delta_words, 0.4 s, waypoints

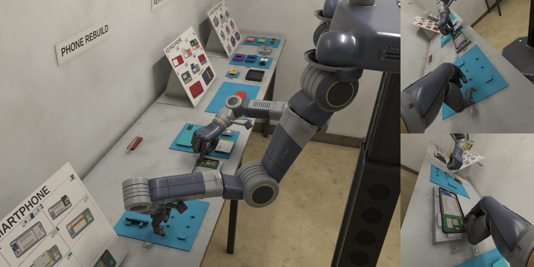R 24 815 1247, -30 91 -30, -64 -42 -65, 0, tips 21 44 80, 17 47 124, 6 43 74, -10 41 66, -22 39 60. L -86 810 884, 1 100 4, -28 4 -96, 8, tips 17 -30 107, 18 -63 108, 6 -43 74, -10 -40 66, -21 -39 59. Base. Camera 849, 1 49 87, 100 -2 0

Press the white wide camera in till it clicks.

R right 1 down 9 tipright 1t500500501i499502501m500500500r500499501l500500500 L left 1 away 1 tipaway 0 open 1t500501500i500500500m500500500r500500500l500500499 B500500500
